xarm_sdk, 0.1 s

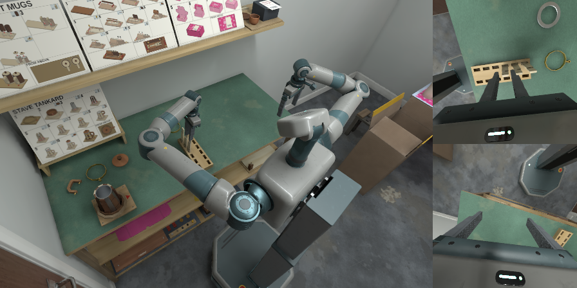R 336 -449 296, 0 0 -100, 0 100 0, 128. L 627 18 166, 2 10 -99, 98 -19 0, 33. Base. Camera -87 574 1226, 42 -46 -78, -69 -72 6
right.set_servo_cartesian([336.1, -448.5, 295.9, 179.9, -0.1, -179.9])
right.set_gripper_position(850)
left.set_servo_cartesian([627.3, 18.1, 166.2, 179.9, -5.9, 78.9])
left.set_gripper_position(220)
base.move(0.0, 0.0, 0.0)

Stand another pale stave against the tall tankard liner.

right.set_servo_cartesian([336.4, -448.6, 295.7, 180.0, -0.1, -180.0])
left.set_servo_cartesian([627.1, 18.4, 154.3, 179.9, -5.9, 78.9])
